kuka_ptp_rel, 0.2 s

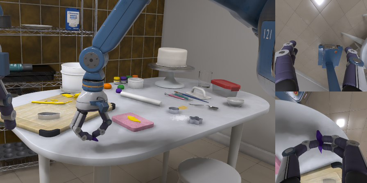R joints 120 -11 86 11 -32 -41, 584 -152 783, 2 1 -100, 75 66 2, 6, tips 0 -14 130, 12 10 131, -12 9 131. L joints 128 0 66 0 -60 90, 659 225 941, 0 0 -100, 0 -100 0, 126, tips 0 75 145, 12 -74 147, -12 -74 147. Torso joints 680. Camera 413 597 1131, 6 -97 -25, -100 -7 6

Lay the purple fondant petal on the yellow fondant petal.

R: PTP_REL {A1 2.18, A2 1.77, A3 3.08, A4 -0.94, A5 0.81, A6 -0.94}
R: GRIP(4.9)
L: PTP_REL {A1 0.09, A2 -0.06, A3 0.12, A4 0.01, A5 0.05, A6 0.04}
